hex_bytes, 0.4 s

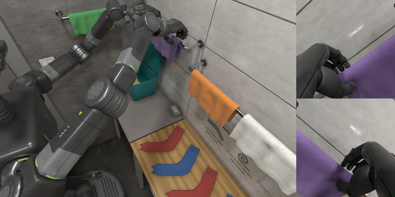R 123 376 728, 37 87 32, 67 -49 57, 29, tips 15 26 124, 21 69 125, 4 70 125, -12 67 121, -27 69 109. L 38 379 890, 57 79 22, -74 61 -27, 31, tips 15 -24 124, 21 -70 125, 4 -71 125, -12 -68 122, -28 -70 109. Base. Camera 1755, 0 73 69, 100 0 0

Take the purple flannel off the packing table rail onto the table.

8027F8800800800800BF98018317FA7FF7DE7FC8007EE7FC8007D68007FE7DE801800800800800800800BA38057C37F77FF8247FC8018177F9800825800807822800800800800
